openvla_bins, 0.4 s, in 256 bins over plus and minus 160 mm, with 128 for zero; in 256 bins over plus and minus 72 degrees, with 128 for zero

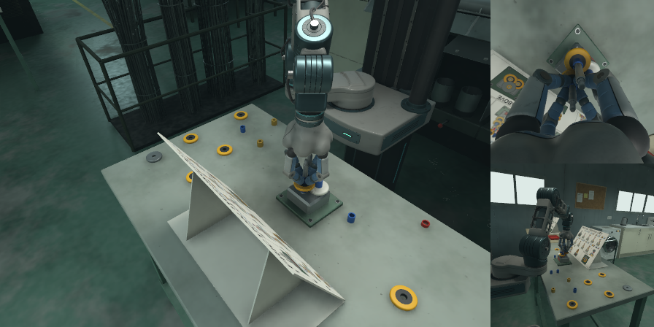R 144 29 787, 6 76 65, 59 49 -64, 12, tips 0 -15 156, 16 0 155, 0 15 156, -15 0 156. Base. Camera 1503, -6 -76 -65

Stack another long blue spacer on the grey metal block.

127 116 118 128 128 128 35 128 113 134 148 128 137 128 148 137 109 128 137 128 128 128
